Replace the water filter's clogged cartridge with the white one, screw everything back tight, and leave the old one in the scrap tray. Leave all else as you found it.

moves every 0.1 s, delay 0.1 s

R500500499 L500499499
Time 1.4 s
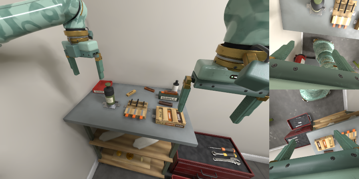C534 R548547292500600501404500530110e608503253 L456543340500600501596500471110e400510297 E517534

R502501499498503501500 L505500499500504500500
R505504499495508502496 L513502498500510500497
R507506500493512503500 L520504497500514500500
R508507500492514504500 L524504496500517500500
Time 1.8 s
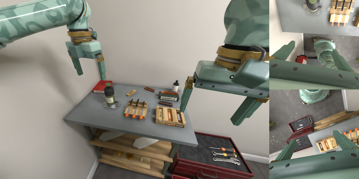C534 R549548292498600496407500537106e609504253 L460543340500600500592500461107e402510299 E517534

R509507500491515505500 L524504496500518500500
R509507499491515505495 L525504496500518500497
R508507499492515505500 L525504496500518500500
R507508500492515506500 L525504496500518500500
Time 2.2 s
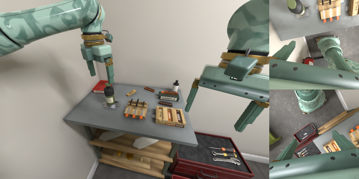C534 R552551292490598485416499555101e612509253 L469545338500600500581500441104e408510303 E517534

R508507501492515507500 L525504496500519499500
R508507501493515507496 L525505496500518499496
R508507501493515507500 L525505496500518500500
R507507501494514507500 L525504496500518500500
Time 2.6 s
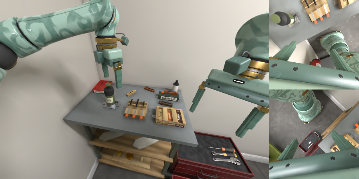C534 R556555292474594477433499574097e617516251 L481548337500600500559500419100e416512308 E517534

R507506501494514508500 L525504497500518500500
R507506501495515509495 L524504497500518499497
R507507502495515509500 L524504496500519499500
R507507502495515508500 L525504496500518500500
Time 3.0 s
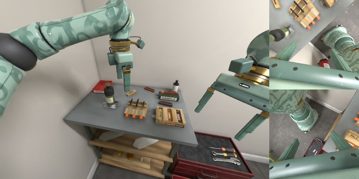C534 R559558293457587477451499587092e622523248 L492550335500600500534500406097e425514312 E517534

R507506503496515509500 L525504496501518500500
R507506503497515509496 L525504496501518500497e523511508
R508506503497515509500 L525504496500518500500e523512506
R508506503498515510500 L524505496500518500500
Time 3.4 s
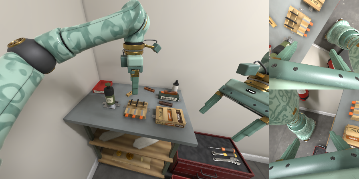C534 R562561295441579484473500596088e628531242 L503552334500600500506500400094e435517315 E517534

R507506503499515510500 L524504496500518499500
R507506504499515510495 L525504496500519499496
R508506505499515510500 L525504496500519500500
R508506504500515510500 L525504497500518500500
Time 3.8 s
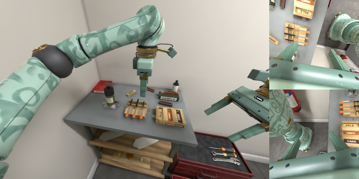C534 R565564296429571495493499600083e633538233 L513554333500600500482500402090e445521317 E517534

R509506504501515510500 L525504496500518500500
R509505505502515510496 L525504496501518499497
R509505505502515510500 L525505496501518499500
R509505505502515510497 L524504496500518500500
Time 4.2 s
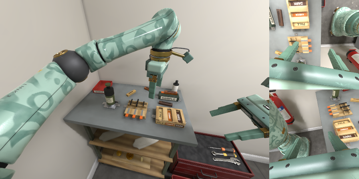C534 R570567299420557516518499598079e636544223 L525556331500600500452500412087e457525316 E517534

R509506505502515510500 L524504497500518500500e526505495
R510506505503515510500 L525504497501518499497e524505494
R510505505504514509500 L525504496501518499500
R509505505505514509497 L524504496500518500500
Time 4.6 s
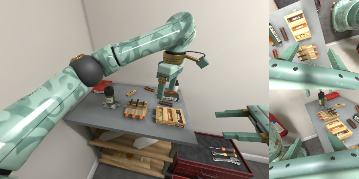C534 R574569301418546533537500593076e637547212 L535558330500600500432500426084e468527314 E517534

R509505505505513508500 L522504497500516500500
R509504504504512507500 L519503497501513499500e518502492
R506502502502508504500 L512502498501509499500e511499495
hold
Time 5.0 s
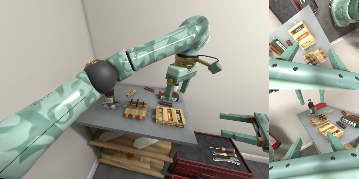C534 R578572303422532553556500583073e637549204 L545560329500600500416500446084e478529310 E517534

R500500500500501501500 L500500500500501500500
L500499500
R499500499500500500500
hold
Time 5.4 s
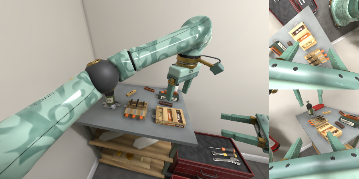C534 R579572303422531555558500582073e637549203 L546560328500600500415500448084e480529310 E517534

R499499500
hold
hold
R499498499 L499499499
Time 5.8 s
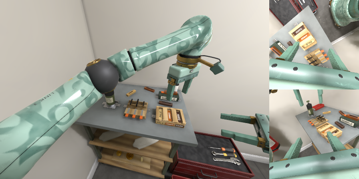C534 R579572303422532555558500582073e637549203 L546560328500600500415500448084e480529310 E517534

hold
R499499500
hold
L500499500
hold
B502499505
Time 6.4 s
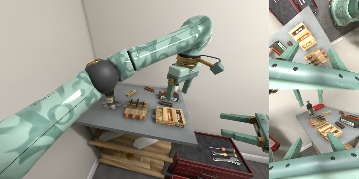C534 R578572304422532555558500582073e637549203 L546560328500600500415500448084e480529310 E517534

B505499512
B509498520
B512497526
B515496533
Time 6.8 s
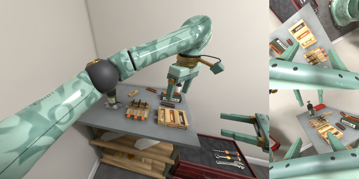C534 R578572304422532555558500582073e638549203 L546560328500600500415500448084e480529310 E517534

B518495540
B520495545
B521495548
B523495551
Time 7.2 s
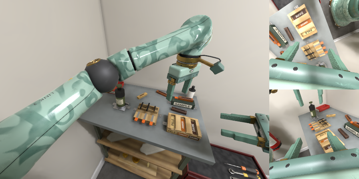C534 R578572304422532555558500582073e637549203 L546560328500600500415500448084e480529310 E517534

R499499499 B524494553
B524494554
B524495553
B523495551
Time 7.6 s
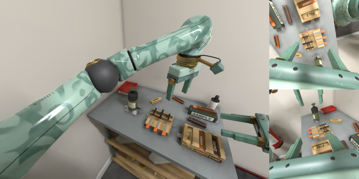C534 R578572303422532555558500582073e638549207 L546560328500600500415500448084e478529310 E517534

B521495548
B520495544
B518495539
B515496534
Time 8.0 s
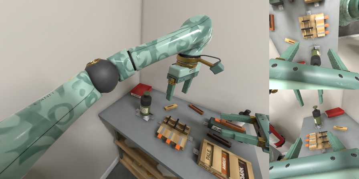C534 R578572303422532555558500582073e638549203 L546560328500600500415500448084e480529310 E517534

B512497527
B508498519
B505499512
B503499507
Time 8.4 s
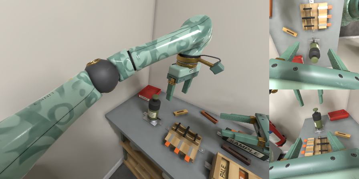C534 R578572303422532555558500582073e638549203 L546560328500600500415500448084e480529309 E517534

B504496512
B508491527
B514485544
B518482553
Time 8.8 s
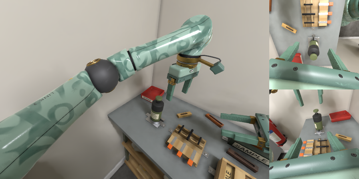C534 R578571304423532555558500582073e638549203 L546560329500600500415500448084e480529310 E517534

B518482554
B515485548
B510489533
B505495516
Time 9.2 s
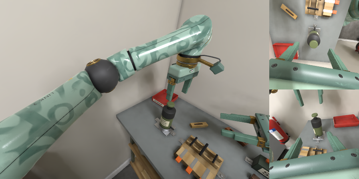C534 R578572303422532555558500582073e637549203 L546560328500600500415500448084e479529309 E517534

hold
hold
hold
hold
